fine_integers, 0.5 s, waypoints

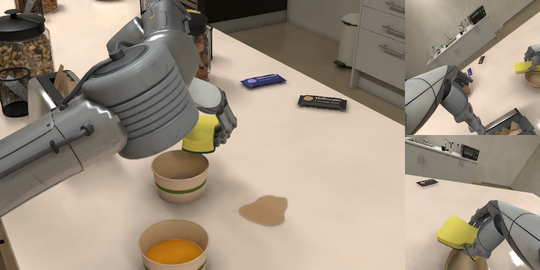R 697 24 126, 16 23 -96, 83 -56 0, 44, tips 13 18 134, 25 77 136, 7 78 135, -12 74 132. L 570 309 358, 0 0 -100, -100 0 0, 104, tips 9 10 133, 25 -112 135, 7 -113 135, -11 -113 131. Camera 259 -770 614, 42 77 -48, 87 -49 -2
69652,2357,12622,-26324,-14050,-3782,4376,1315,1763,13427,2494,7737,13555,673,7780,13541,-1180,7413,13219,57004,30865,35756,22200,-22203,-13,10370,876,999,13307,2488,-11245,13485,650,-11258,13531,-1132,-11316,13132

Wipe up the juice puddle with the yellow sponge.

77814,-5608,8622,-23204,-18088,-3386,3036,1415,2263,13427,2494,7637,13555,670,7597,13410,-1172,7129,13162,56964,30822,35664,22200,-22215,-29,10370,876,999,13306,2488,-11245,13485,650,-11258,13531,-1132,-11316,13132
